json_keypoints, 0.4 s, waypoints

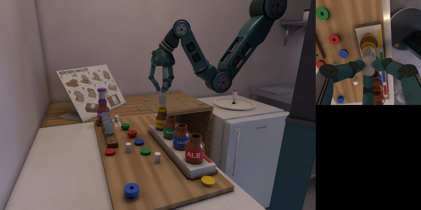R 360 311 1139, -2 3 -100, -93 -37 1, 16, tips 0 -16 152, 15 8 152, -13 8 153. Base. Camera -162 963 1314, 62 -73 -28, -77 -64 0
{"arm": {"points": [362.6, 307.7, 1258.5, 376.7, 317.7, 1138.4, 343.7, 304.5, 1138.7], "thumb": [0.0, -15.9, 152.4], "index": [14.6, 8.4, 151.9], "middle": [-13.3, 7.7, 152.7]}, "base": [0.0, 0.0, 0.000]}

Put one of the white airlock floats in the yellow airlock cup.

{"arm": {"points": [362.8, 307.7, 1249.1, 369.9, 314.9, 1129.1, 351.1, 307.4, 1129.2], "thumb": [0.0, -8.8, 149.2], "index": [7.3, 3.3, 147.8], "middle": [-4.2, 0.6, 147.6]}, "base": [0.0, 0.0, 0.001]}
